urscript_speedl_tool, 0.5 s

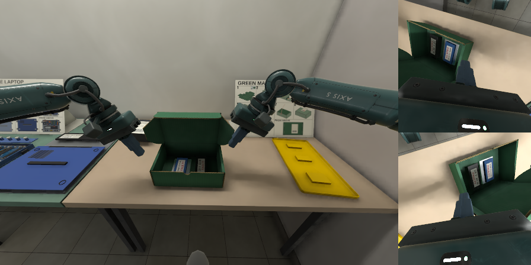R 110 262 349, -43 90 4, -90 -43 10, 0. L -188 275 322, 42 91 1, -91 42 -2, 0. Base. Camera 406, 0 54 84, 100 0 0

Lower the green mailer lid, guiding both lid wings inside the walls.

speedl(in_tool([-0.054, 0.016, -0.036, 0.00, 0.04, -0.09]), a=5) # right
rq_move(255) # right
speedl(in_tool([0.054, 0.016, -0.014, 0.00, 0.04, 0.09]), a=5) # left
rq_move(254) # left
set_base([0.000, 0.000, 0.000])
